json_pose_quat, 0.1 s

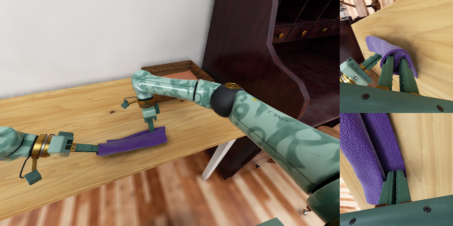R 544 -22 798, -30 -1 -96, 95 6 -30, 3. L 475 181 837, 4 -82 -58, 39 54 -74, 12. Base. Head -14 46. Camera 205 -20 1239, 68 -17 -72, -25 -97 0
{"right": {"position": [0.544, -0.022, 0.798], "rotation": [0.107, -0.676, -0.721, 0.105], "gripper": 0.003}, "left": {"position": [0.475, 0.181, 0.837], "rotation": [0.109, 0.166, 0.872, -0.448], "gripper": 0.012}, "base": [0.000, 0.000, 0.000], "head": [-0.250, 0.799]}

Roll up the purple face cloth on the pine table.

{"right": {"position": [0.544, -0.022, 0.796], "gripper": 0.007}, "left": {"position": [0.474, 0.185, 0.838], "rotation": [0.108, 0.166, 0.872, -0.447]}, "head": [-0.248, 0.799]}
